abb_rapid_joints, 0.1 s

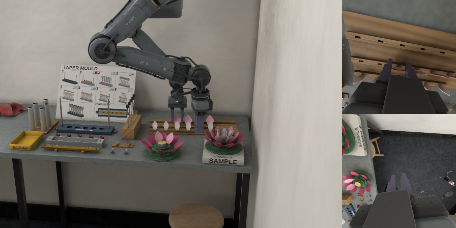R joints -52 -2 -1 130 8 -78 -9, 140 -250 242, 0 0 -100, 0 -100 0, 15. L joints -32 29 -10 84 -26 -42 125, 140 351 43, 0 -2 -100, 99 -14 1, 37. Torso joints 747. Base. Camera -158 -1797 898, 11 93 -36, 99 -12 1
T_ROB_R: MoveAbsJ [-51.6,-1.7,-0.6,129.8,7.8,-78.1,-8.6], vmax, fine, tool0;
T_ROB_R: g_MoveTo 15.0;
T_ROB_L: MoveAbsJ [-31.6,29.1,-10.5,83.7,-26.0,-41.6,125.4], vmax, fine, tool0;
T_ROB_L: g_MoveTo 37.2;
Set_torso [747.3];
Set_base [0.0,0.0,0.0];

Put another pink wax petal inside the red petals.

T_ROB_L: MoveAbsJ [-32.8,29.5,-9.6,86.1,-27.0,-42.6,126.3], vmax, fine, tool0;
T_ROB_L: g_MoveTo 33.2;
Set_base [-0.2,0.0,0.0];
